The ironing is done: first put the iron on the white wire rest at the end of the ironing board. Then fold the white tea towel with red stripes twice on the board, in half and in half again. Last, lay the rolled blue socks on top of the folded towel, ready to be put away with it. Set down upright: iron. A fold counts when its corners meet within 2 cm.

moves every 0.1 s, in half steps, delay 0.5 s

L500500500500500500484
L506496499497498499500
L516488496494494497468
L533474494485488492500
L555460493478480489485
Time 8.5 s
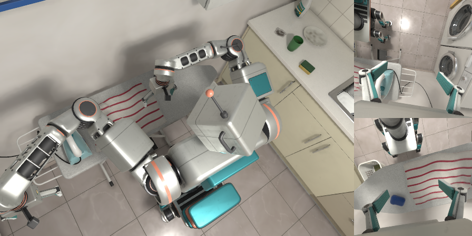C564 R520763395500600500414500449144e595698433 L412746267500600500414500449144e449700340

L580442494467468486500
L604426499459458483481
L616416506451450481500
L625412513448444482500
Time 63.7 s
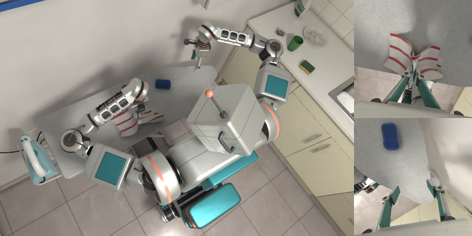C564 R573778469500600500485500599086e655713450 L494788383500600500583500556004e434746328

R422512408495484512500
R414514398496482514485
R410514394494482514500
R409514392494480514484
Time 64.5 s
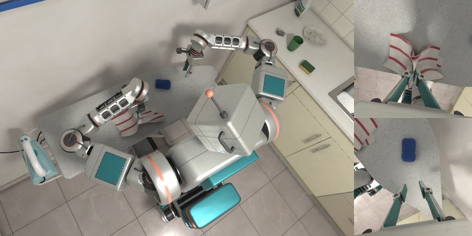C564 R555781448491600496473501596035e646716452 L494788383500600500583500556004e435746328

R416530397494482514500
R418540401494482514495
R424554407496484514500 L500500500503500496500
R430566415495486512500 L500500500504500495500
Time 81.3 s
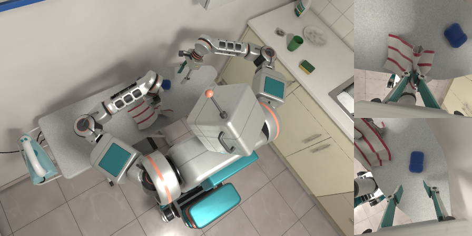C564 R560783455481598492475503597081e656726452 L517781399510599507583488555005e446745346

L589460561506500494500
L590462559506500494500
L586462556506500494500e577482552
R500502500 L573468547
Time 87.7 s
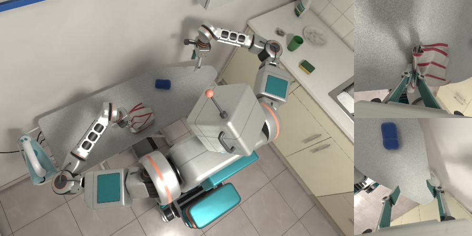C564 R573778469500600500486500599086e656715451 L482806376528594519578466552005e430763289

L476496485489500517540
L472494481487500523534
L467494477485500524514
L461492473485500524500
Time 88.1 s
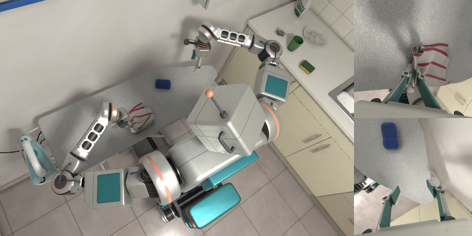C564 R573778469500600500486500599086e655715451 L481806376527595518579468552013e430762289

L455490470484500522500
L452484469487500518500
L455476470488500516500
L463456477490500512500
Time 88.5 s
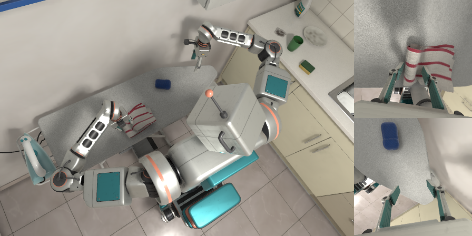C564 R573778469500600500486500599086e655715451 L477805373516598511582481554062e429759292

L471440484
L473440492497500504500
L465454498500500500504
L448462505504500495500
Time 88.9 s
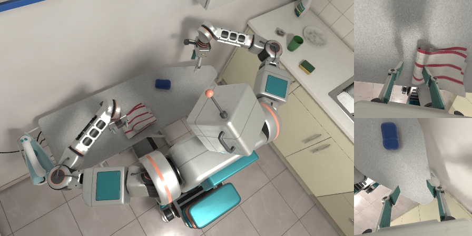C564 R573778469500600500486500599086e655715451 L470803368506600504583493555062e427753292

L430464510505500493507
L420460511506500490500
L420460511506500490500
L430464510507500492500
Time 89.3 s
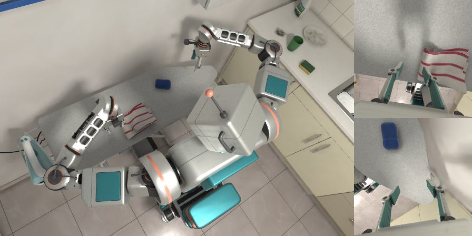C564 R573778469500600500486500599086e655715451 L466794366503600502583496555062e426748291

L447474508505500493500
L468484503
hold
hold
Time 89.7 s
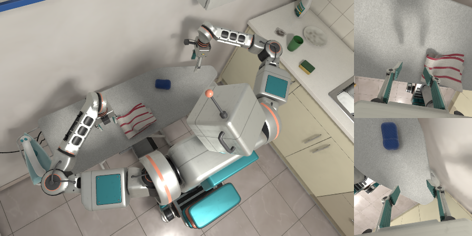C564 R573778469500600500486500599086e656715451 L454788368508600505583490555069e426744286

hold
hold
R485502485497496504493
R467506468498494508478
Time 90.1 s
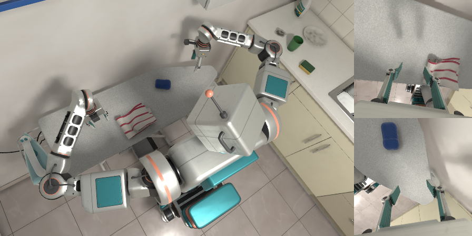C564 R573778469500600500486500599086e656715451 L447785369512599507583486555069e426743284

R440510439494490514500
R420512418492486520465
R406512403491482525500
R399514395490480528484
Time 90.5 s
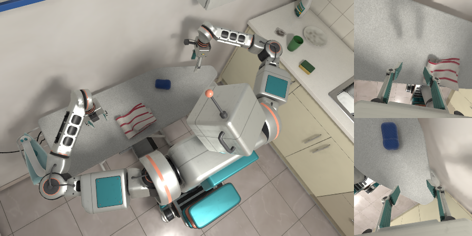C564 R572779468499600499485500599086e655715451 L447785369512599507583486555069e426743284

R395514392490480528500
R394516391490480528482
R394516389490480528500
R394518391488482529490
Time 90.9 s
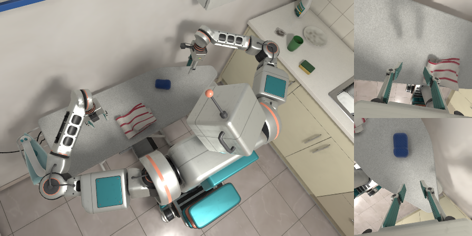C564 R560780456489599495477502597044e652719452 L447785369512599507583486555069e426743284

R397524392488482529500
R399532395488482529494
R405546398490482528500
R411558405492482527500
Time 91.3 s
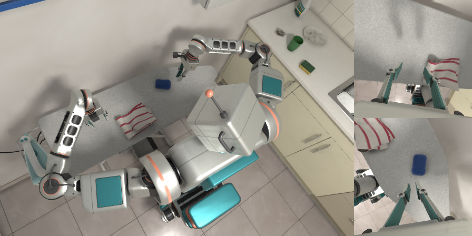C564 R543783439476596488466503594013e644726453 L447785369511599507583486555069e426743284

R420570409493484524500
R428574416492484523500
R441566432494488519500
R456554451494492514500
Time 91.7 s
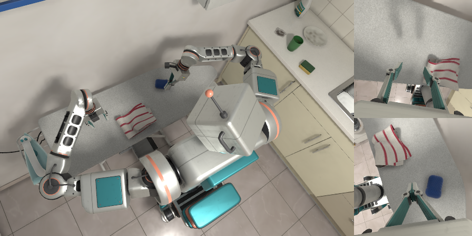C564 R528788422464591480457503590000e635735454 L447785369511599507583486555069e426743284

R473534471
R488518486498498505500
hold
hold
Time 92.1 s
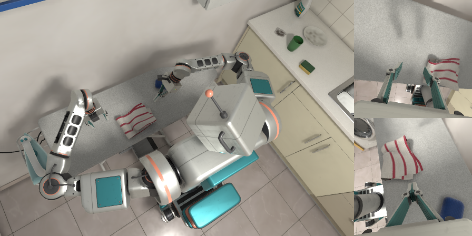C564 R518798410457586474450501586000e627747452 L447785369511599507583486555069e426743284

hold
R495518498
R491534496
R488546495
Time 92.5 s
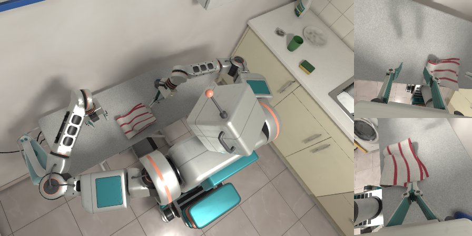C564 R514802406453584472448500585000e625751451 L447785369512599508583486555069e426743284

R490544498
R491536500
R496526500
R496516500
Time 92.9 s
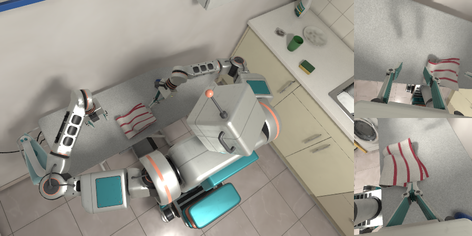C564 R514804406453584472448500585000e624753450 L447785369512599508583486555069e426743284

R493508504
R489506508
R482506512
R475506518
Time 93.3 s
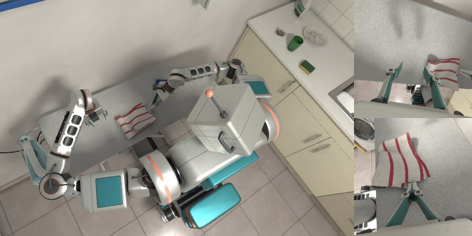C564 R512811406454584472448500585000e623756449 L447785369512599507583486555069e426743284

R472506519
R470506520
R472506519
R472506519
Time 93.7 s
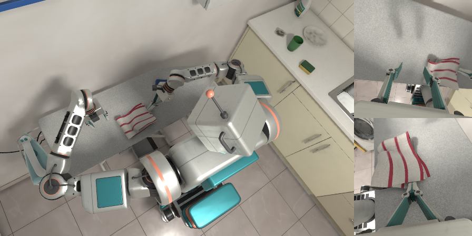C564 R511811407454584471448501585000e623756449 L447785369511599508583486555069e426743284

R475506518
R481506515
hold
R493506504
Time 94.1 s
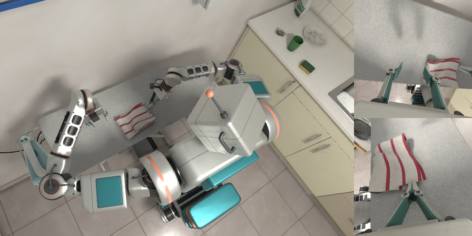C564 R508811409454584471448501585000e620756449 L447785369511599508583486555069e426743284

hold
hold
R498496501502500499500
R501488502503500496500
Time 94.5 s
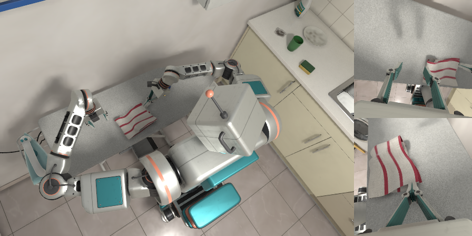C564 R505811411454584471448500585000e618756448 L447785369511599508583486555069e426743284

R507480496505500493500
R516478487507500487500
R518490479509500486500
R514504475509500484500
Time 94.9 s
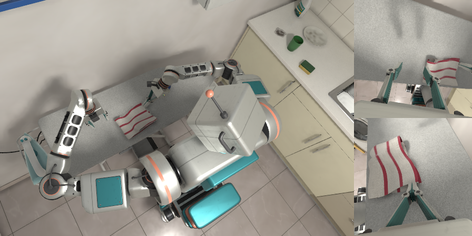C564 R505811411454584471448500585000e617756448 L447785369511599508583486555069e426743284

R508518477
R502522483
R501520493
R496512502
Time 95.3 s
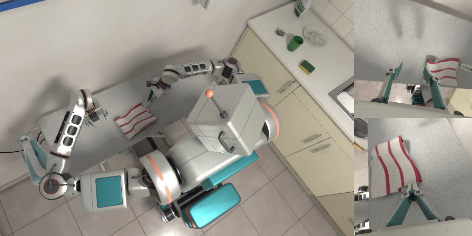C564 R507808409459588475448500585000e615751449 L447785369511599508583486555069e426743284

R494508506
R490508510
R486508516
R483508520
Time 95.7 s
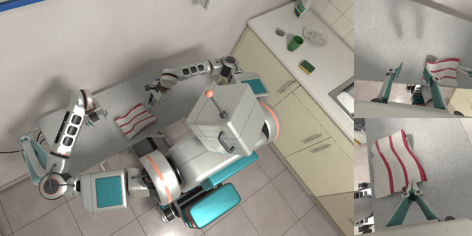C564 R507810407462590477448500585000e612750448 L447785369511599508583486555069e426743284

R483508520
R483508520
R485508519
R487508518
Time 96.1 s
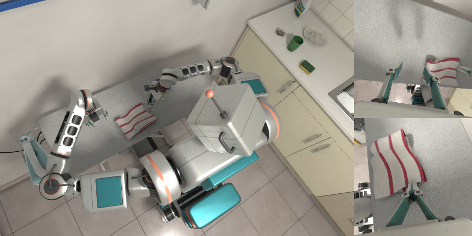C564 R506811408463590476448501585000e612750448 L447785369511599508583486555069e426743284

R490508515
hold
hold
hold
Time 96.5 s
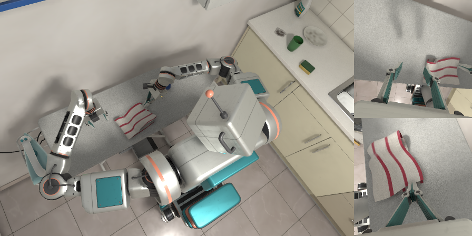C564 R504811410463590476448501585000e610750447 L447785369511599508583486555069e426743284

hold
R495508507
R491508509
R491506509
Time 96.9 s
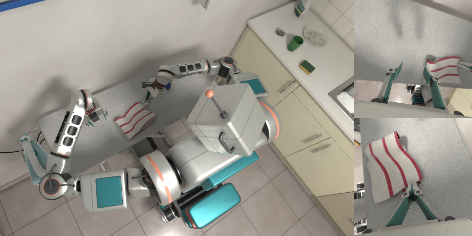C564 R503811411463590476448501585000e609749447 L447785369511599508583486555069e426743284

R493502508
R506490506502500499500
R521480505504500498500
R552472504508500489500
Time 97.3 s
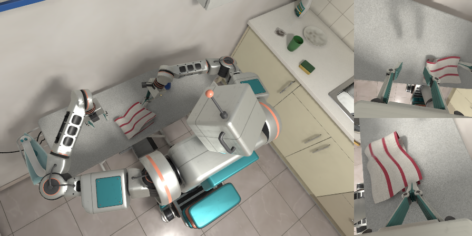C564 R503811412463590476448501585000e609749447 L447785369511599508583486555069e426743284

R580474498511500483500
R594484477515500474500
R593494449518500470500
R581500426519500467500
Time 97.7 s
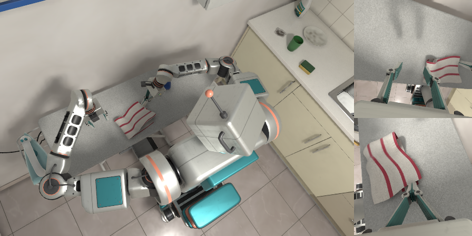C564 R504809413463590477448500585000e609748447 L447785369512599507583486555069e426743284

R561504415516500471500
R533504426511500478500
R506504443507500487500
R487500459
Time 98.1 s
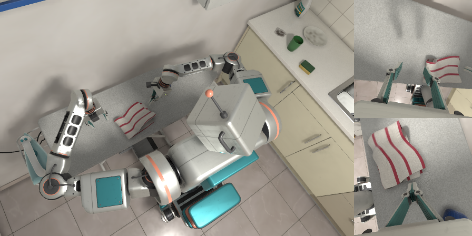C564 R516806410473595484448500585000e613740449 L447785369512599507583486555069e426743284

R480500467
R479500473
R480500475
R490498485
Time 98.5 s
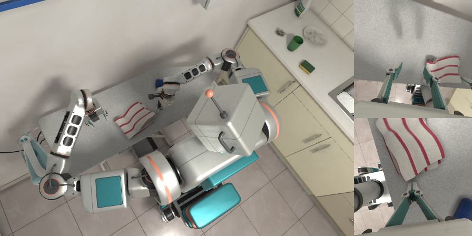C564 R523807397486599492448500586000e605734446 L447785369512599507583486555069e426743284

R501496497
R515486515
R525478525
R521480523
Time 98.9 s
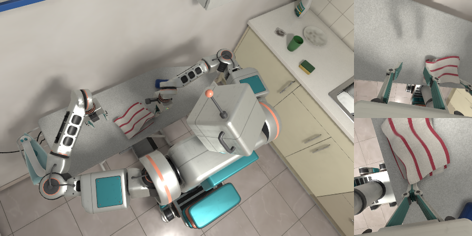C564 R520807393487599492448500586000e600734444 L447785369511599507583486555069e426743284

hold
hold
hold
hold
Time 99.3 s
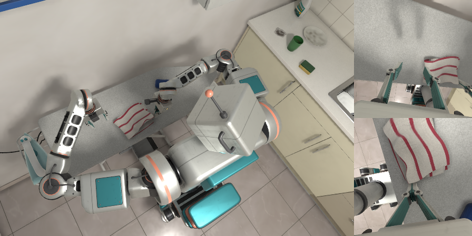C564 R522805395486599492448500586000e601733445 L447785369512599508583486555069e426743284

R485494515499500503500
R469488532497500506500
R445480554492500511500
R428476570490500515500
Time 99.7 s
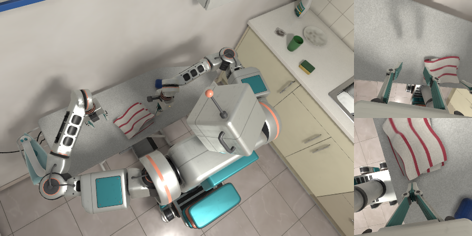C564 R523804396486599492448500586000e603732446 L447785369512599507583486555069e426743284

R411480576489500517500
R401488573490500519500
R396508555
R394528536496500509500
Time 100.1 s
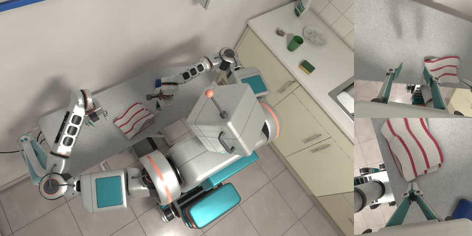C564 R519802400484598490448500585000e604732446 L447785369512599508583486555069e426743284

R410544518
R432554509
R461554503
R483548502
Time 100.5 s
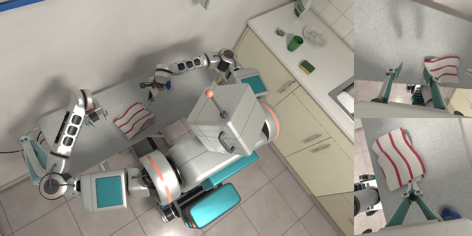C564 R504800411476596484448501585000e601735445 L447785369511599507583486555069e426743284

R497532499
R505518502
R511506503
R518506504
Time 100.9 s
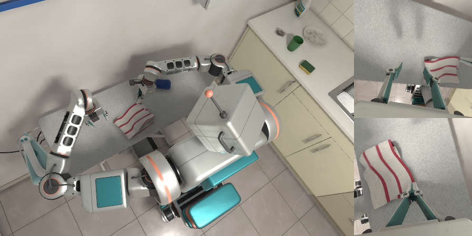C564 R492807413474595483448501585000e592740439 L447785369511599507583486555069e426743284

R522504504
R524504503
R524504499
R520502496e515508508
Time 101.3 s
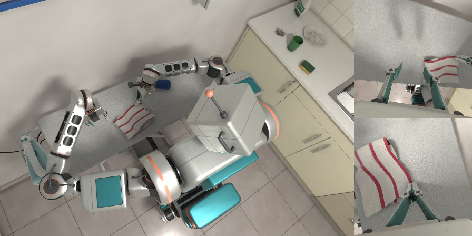C564 R492811414473595484448500585000e592742439 L447785369512599508583486555069e426743284

R517502493
R512500493
R509494495
R506486499
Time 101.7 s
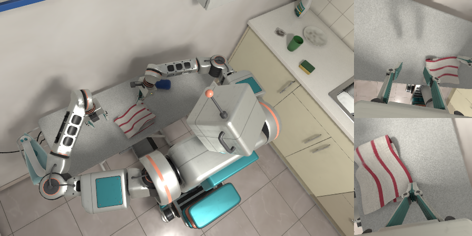C564 R495811414473595484448500585000e595742441 L447785369512599508583486555069e426743284

R509470509
R517454523
R532436539
R543428552
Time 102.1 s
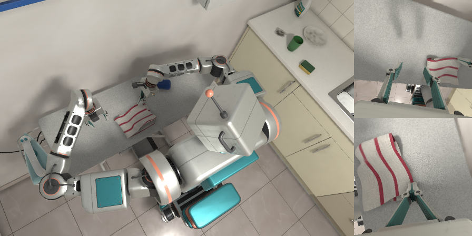C564 R497811413473595484448500585000e597743442 L447785369512599508583486555069e426743284

R536444542
R522468525
hold
hold
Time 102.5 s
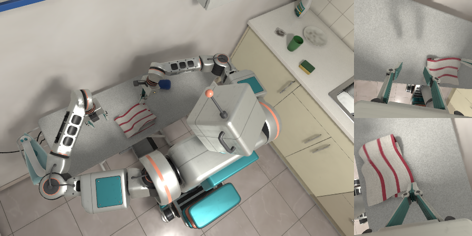C564 R500803417473595484448500585000e599739443 L447785369512599508583486555069e426743284

hold
hold
L515502515501500502495
R500500500 L530506531500500504482
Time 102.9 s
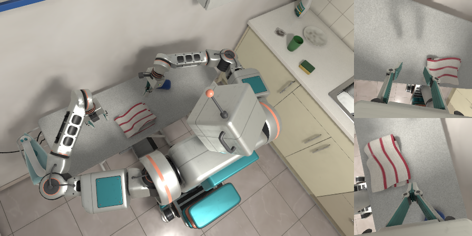C564 R504798421473595484448500585000e604735446 L447785369512599508583486555069e426743284

L555508557498500505500
L574510576498500508479
L588512589498500508500
R502500499 L594514597498500510485
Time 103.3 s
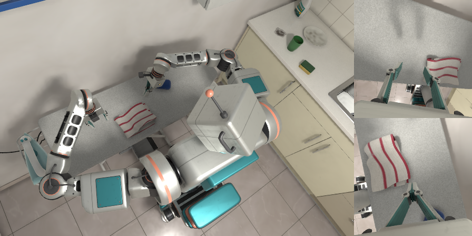C564 R504798421474595484448500585000e604735446 L447785369511599508582486555069e426743284

R505504493497500506500 L598514600498500510500
R510510485493500513500 L602516602499500512486e541512646
R518518475487500523500 L602518602499500512500e552512645
R522524465482500530500 L603522600498500510490e557504637
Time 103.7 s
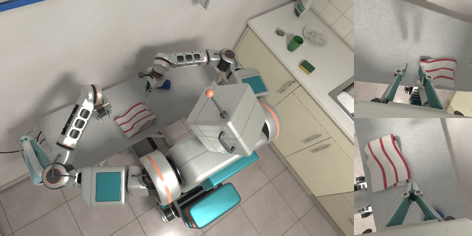C564 R504798421474595484448500585000e604735446 L459787381507600506583491555033e426745298

R529526460479500536500 L596532592498500510500e561502624
R530528455477500537500 L591544583e558496605
R530526455477500537500 L582562570e553512583
R528526458478500535500 L572576555501500502500e550532564
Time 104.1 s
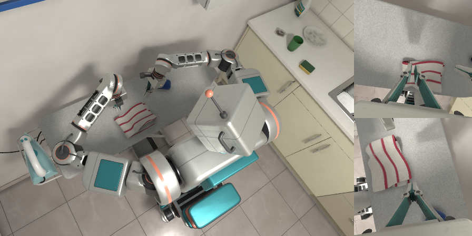C564 R505799419469593481448500585000e609738448 L473789395502600505583496555009e432746321

R517532468483500527500 L556582538e540546542
R508538477489500517500 L541578526503500501500
R499540485 L524564515
R494540489 L510552506e508526502
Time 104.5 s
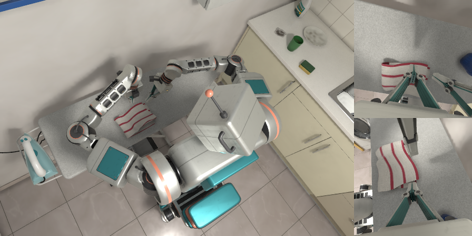C564 R510803413452583471448500585000e624753450 L488795409497600503583500555000e441746340

R495528496 L504532503e501512497
hold
R500510500500500500500
hold
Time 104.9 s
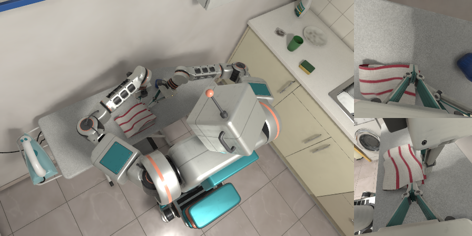C564 R512808408442574465448500585000e632763449 L496807415497600504583501555000e447753346

hold
hold
hold
L501504502
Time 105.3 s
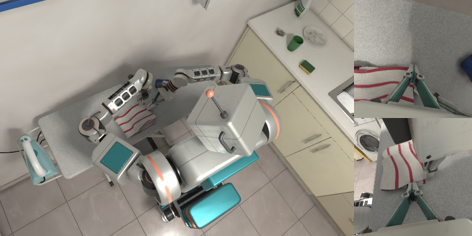C564 R511811408441573465448500585000e632765448 L496811415496600505583500555000e447754346

L504504503
L508504507
L514504509
L516504509
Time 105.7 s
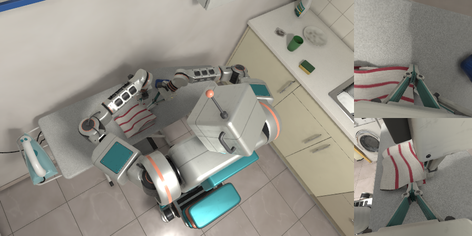C564 R511811408441573464448500585000e632765448 L496811415496600505583500555000e447754345

L516504505
L516504501
L515502494
L516502487
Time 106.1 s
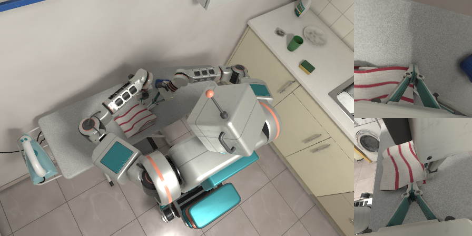C564 R511811408441573464448500585000e633765448 L497811416497600504583500555000e448754346

L514502484
hold
L504502491
hold
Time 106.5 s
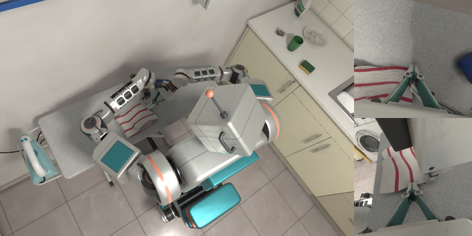C564 R511811408441573464448500585000e632765448 L500811416496600505583500555000e449754348

hold
hold
L498488496
L495472496
